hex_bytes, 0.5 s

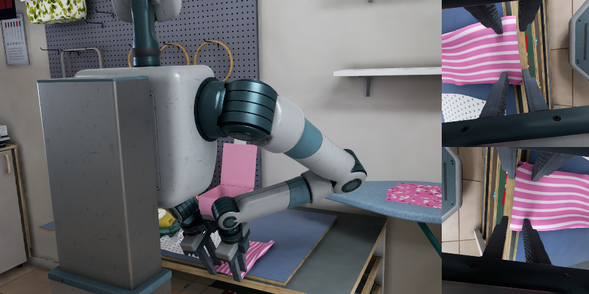R 32 638 1222, 13 90 41, 47 -43 78, 27. L -46 638 1270, 30 90 31, -43 42 -80, 27. Base. Camera 657, -1 20 98, 100 4 0

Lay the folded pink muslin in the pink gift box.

7FF842809800800800DD08057C47FB8008067F7DDD800800800
